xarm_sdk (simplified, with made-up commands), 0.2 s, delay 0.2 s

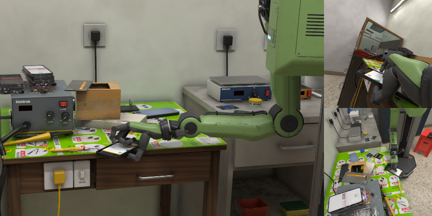R 517 -144 -1, 63 19 -75, 77 -25 59, 29, tips 16 16 107, 16 77 108, 6 43 74, -10 40 66. Camera 461 1363 527, -4 -97 -25, -100 3 3
arm.set_servo_cartesian([516.8, -144.4, -1.0, 142.0, -17.9, 85.3])
arm.set_gripper_position(257)
arm.move_thumb(16.0, 16.4, 107.1)
arm.move_index(16.0, 77.2, 107.7)
arm.move_middle(6.3, 43.5, 74.3)
arm.move_ring(-9.8, 40.1, 65.7)

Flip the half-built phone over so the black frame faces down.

arm.set_servo_cartesian([518.0, -146.1, 9.6, 145.4, -18.1, 84.2])
arm.set_gripper_position(209)
arm.move_thumb(16.0, 19.9, 106.1)
arm.move_index(16.3, 72.8, 106.9)
arm.move_middle(5.3, 43.5, 74.2)
arm.move_ring(-9.7, 40.1, 65.8)
